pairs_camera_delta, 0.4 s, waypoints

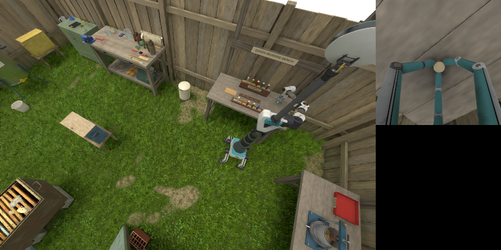R 1354 -340 1997, 0 45 89, 11 -89 44, 22, tips 0 -15 199, 16 9 199, -16 9 200. Base. Camera 2446, 0 -45 -89

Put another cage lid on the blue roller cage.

position x=-29 y=-2 z=-24 rotation rx=-0.3 ry=+0.0 rz=+0.1 grip=-14 thumb thumb_x=+0 thumb_y=+9 thumb_z=-3 index index_x=-13 index_y=-6 index_z=-4 middle middle_x=+12 middle_y=-8 middle_z=-4 | base forward=+0 left=+0 turn_left=+0.0
